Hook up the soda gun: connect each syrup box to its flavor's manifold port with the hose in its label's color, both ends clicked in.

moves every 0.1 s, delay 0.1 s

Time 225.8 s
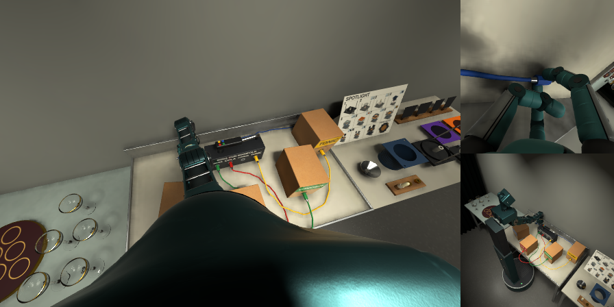C559 R433692361450585480422447468025t500530606i515509653m487507652e471613309

hold
hold
hold
Rm515492492
R501499500m515492492e499494501
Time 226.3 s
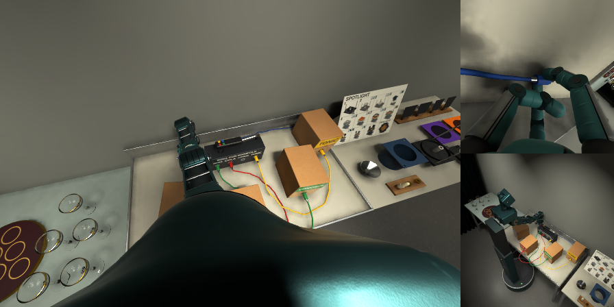C559 R433692361450585480422447468024t500530606i515509653m487507653e472613309

R501491500e499486501
R500481500e499480500
R500474499e500480498
R500472499e500481497
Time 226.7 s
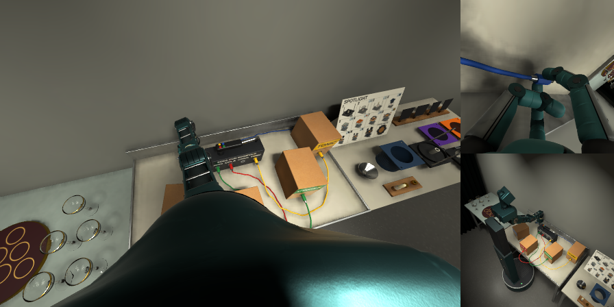C559 R434692360451585480422447468024t500529606i515509654m488507652e472614308

R500474499e500480499
R500477500e500478500
R500481500e499475502
R500488500e498476504
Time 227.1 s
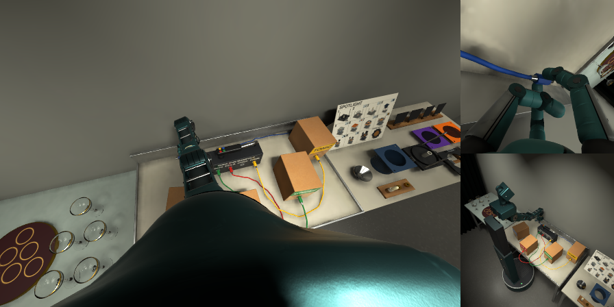C559 R434691361451585480422447468024t500530606i516509654m488507652e472615308

Re498488503
hold
hold
hold
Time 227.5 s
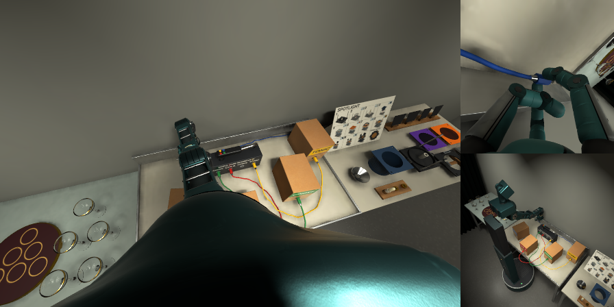C559 R434693360451585480422447468024t500529606i516509654m488507652e472613308

hold
R495496498499500501500
R490490496499500503500
R482483494498501506500
R475478491497502509500
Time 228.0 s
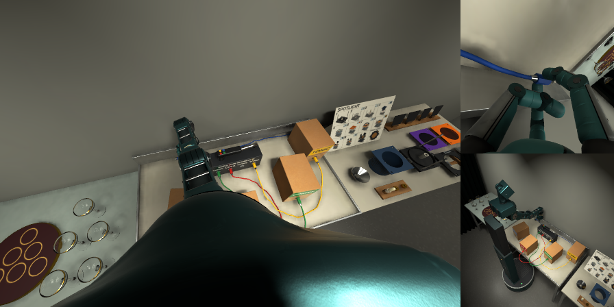C559 R431691360449584480423445468024t500530606i516509654m488507652e471614307

R469471490496502512500
R465467488495502513500
R464463488496503514500
R465462488496503514500
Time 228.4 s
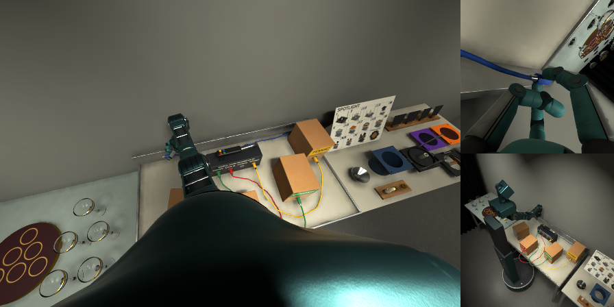C559 R416677355434571477433430475024t500530606i516509654m488507652e470618303

R466461489495502514500
R467460490496502515500
R469458491496502515500
R472457490496502515500
